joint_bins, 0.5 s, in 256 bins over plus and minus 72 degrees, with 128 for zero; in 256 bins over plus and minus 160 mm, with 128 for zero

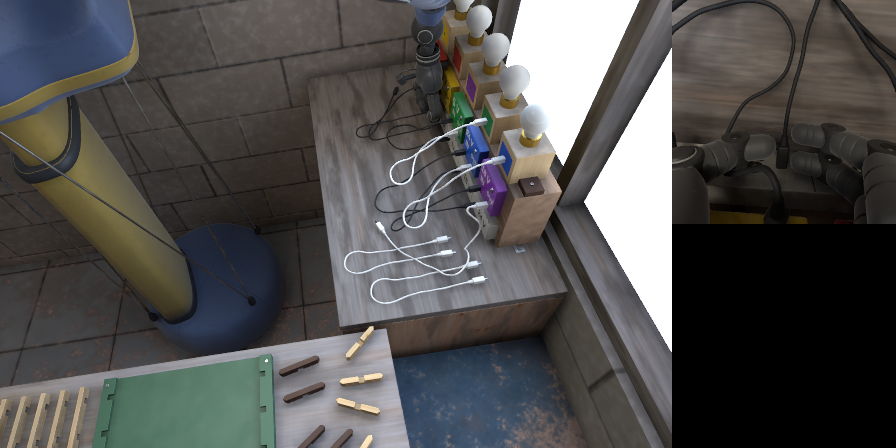R joints 80 27 -117 81 -56 -9 67, 827 -185 816, 9 -2 -100, 22 98 0, 14, tips 0 -19 158, 15 16 159, -15 18 159. Torso joints 906. Camera 297 -1047 1683, 14 57 -81, 93 -36 -10

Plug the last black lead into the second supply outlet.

128 128 128 127 128 129 127 39 128 127 128 128 127 128 128 128 128 128
